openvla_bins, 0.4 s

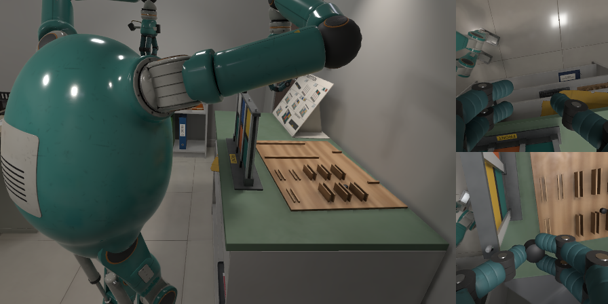R 149 -202 840, 1 92 40, 100 -3 3, 7, tips 0 -13 145, 12 11 146, -12 11 146. L -312 -372 1113, -7 91 40, 15 -39 91, 35, tips 0 27 145, 12 -26 147, -12 -26 147. Base. Camera 482, 6 -91 -40

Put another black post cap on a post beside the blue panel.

90 110 182 130 124 127 0 128 128 128 128 128 128 128 128 128 128 128 128 128 128 128 72 128 128 128 128 128 128 128 128 128 128 128 128
